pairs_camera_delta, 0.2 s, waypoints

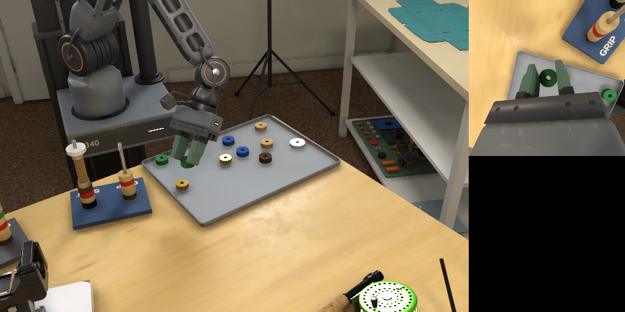R -106 1 1134, -30 95 -4, -85 -25 46, 30. Base. Camera 729, -4 -84 -55

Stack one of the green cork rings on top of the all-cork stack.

position x=-42 y=-32 z=-21 rotation rx=+0.1 ry=-0.3 rz=+0.0 grip=-6 | base forward=+0 left=+0 turn_left=+0.0
